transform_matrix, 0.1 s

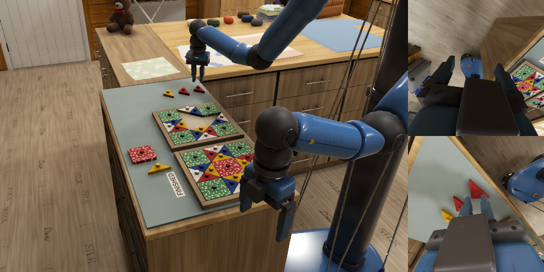R 156 -724 946, 0 0 -100, -63 78 0, 23. L 632 118 1053, 0 0 -100, 0 -100 0, 94. Base. Camera 1080 471 1610, -53 -66 -54, -78 62 2
right matrix: -0.779 -0.627 -0.001 0.156 -0.627 0.779 0.003 -0.724 -0.001 0.003 -1.000 0.946; gripper: 0.023
left matrix: 1.000 -0.002 0.000 0.632 -0.002 -1.000 0.001 0.118 0.000 -0.001 -1.000 1.053; gripper: 0.094
base: 0.000 0.000 0.000

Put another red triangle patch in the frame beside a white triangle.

right matrix: -0.781 -0.624 0.000 0.156 -0.624 0.781 -0.001 -0.724 0.001 -0.001 -1.000 0.928
left matrix: 1.000 -0.002 0.000 0.632 -0.002 -1.000 0.001 0.118 0.000 -0.001 -1.000 1.052
